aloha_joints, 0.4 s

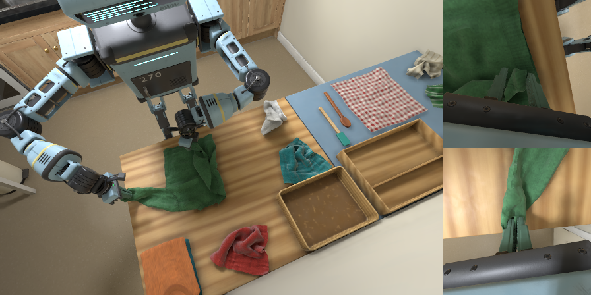R joints 102 61 -92 99 91 -66 -63, 508 -308 866, 9 26 -96, 98 14 12, 4. L joints 100 18 -96 107 81 -80 -35, 374 2 849, -10 -8 -99, -82 57 3, 34. Torso joints 435. Base. Camera 888 6 1704, -45 13 -88, 37 93 -5
[1.745, 0.311, -1.668, 1.875, 1.407, -1.394, -0.605, 0.31, 1.775, 1.064, -1.610, 1.732, 1.597, -1.144, -1.092, 0.04, 0.435, 0.000, 0.000, 0.000]

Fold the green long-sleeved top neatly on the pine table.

[1.790, 0.372, -1.635, 1.957, 1.439, -1.415, -0.432, 0.35, 1.777, 1.064, -1.609, 1.733, 1.597, -1.145, -1.092, 0.06, 0.435, 0.000, 0.000, 0.000]
